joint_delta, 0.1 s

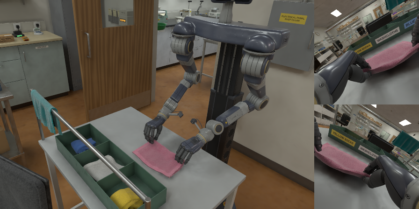R joints -13 -33 -2 103 -34 -8 47, 366 -118 36, 41 20 -89, 91 1 42, 3, tips 15 35 124, 20 53 126, 4 53 125, -12 54 121, -27 55 109. L joints 8 -34 -21 101 -33 -7 35, 365 69 36, 41 -21 -89, -91 0 -42, 2, tips 16 -37 124, 22 -53 126, 4 -54 126, -12 -52 121, -27 -49 109. Torso joints 678. Base. Camera 1069 623 794, -62 -63 -46, -73 68 4

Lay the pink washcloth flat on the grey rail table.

R535485482497486526500497t502516495i500489496m500495497r500501500l499500500 L514482499498491524496498t501483494i498512496m500505498r500500500l500499500 B500500500
